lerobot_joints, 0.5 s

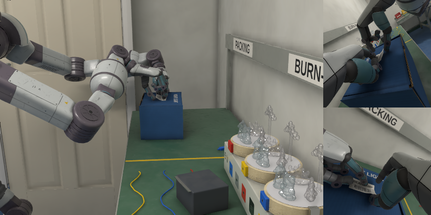R joints 81 -1 -64 97 -4 -106 76, 740 221 180, 31 2 -95, 92 -26 29, 21, tips 22 29 153, 22 86 155, 9 54 92. L joints 72 54 -38 81 115 -71 -67, 762 333 135, 10 -33 -94, -24 91 -35, 0, tips 44 -96 117, 40 -139 149, 7 -50 81. Torso joints 442. Base. Camera 699 -1382 538, 3 97 -25, 100 -4 -2
{"right_j1.pos": 81.4, "right_j2.pos": -1.2, "right_j3.pos": -63.7, "right_j4.pos": 96.9, "right_j5.pos": -3.7, "right_j6.pos": -105.6, "right_j7.pos": 75.9, "right_grip.pos": 18, "right_thumb_x.pos": 21.7, "right_thumb_y.pos": 28.9, "right_thumb_z.pos": 153.3, "right_index_x.pos": 22.4, "right_index_y.pos": 86.4, "right_index_z.pos": 155.0, "right_middle_x.pos": 8.8, "right_middle_y.pos": 53.9, "right_middle_z.pos": 92.3, "left_j1.pos": 71.7, "left_j2.pos": 54.4, "left_j3.pos": -37.5, "left_j4.pos": 81.5, "left_j5.pos": 114.8, "left_j6.pos": -71.2, "left_j7.pos": -66.6, "left_grip.pos": 0, "left_thumb_x.pos": 44.5, "left_thumb_y.pos": -96.1, "left_thumb_z.pos": 117.0, "left_index_x.pos": 40.4, "left_index_y.pos": -139.0, "left_index_z.pos": 148.7, "left_middle_x.pos": 7.4, "left_middle_y.pos": -49.8, "left_middle_z.pos": 80.5, "t1.pos": 442.5, "forward.pos": 0.0, "left.pos": 0.0, "turn_left.pos": 0.0}

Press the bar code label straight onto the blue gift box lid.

{"right_j1.pos": 81.4, "right_j2.pos": -1.1, "right_j3.pos": -64.0, "right_j4.pos": 96.9, "right_j5.pos": -3.8, "right_j6.pos": -105.5, "right_j7.pos": 75.7, "right_grip.pos": 21, "right_thumb_x.pos": 16.9, "right_thumb_y.pos": 24.0, "right_thumb_z.pos": 153.9, "right_index_x.pos": 22.8, "right_index_y.pos": 85.8, "right_index_z.pos": 154.8, "right_middle_x.pos": 8.7, "right_middle_y.pos": 54.0, "right_middle_z.pos": 92.5, "left_j1.pos": 73.2, "left_j2.pos": 55.1, "left_j3.pos": -37.4, "left_j4.pos": 80.6, "left_j5.pos": 113.7, "left_j6.pos": -73.5, "left_j7.pos": -66.2, "left_grip.pos": 0, "left_thumb_x.pos": 44.5, "left_thumb_y.pos": -96.0, "left_thumb_z.pos": 117.0, "left_index_x.pos": 39.3, "left_index_y.pos": -128.3, "left_index_z.pos": 152.3, "left_middle_x.pos": 7.4, "left_middle_y.pos": -49.8, "left_middle_z.pos": 80.4, "t1.pos": 442.1, "forward.pos": 0.1, "left.pos": 0.0, "turn_left.pos": 0.0}
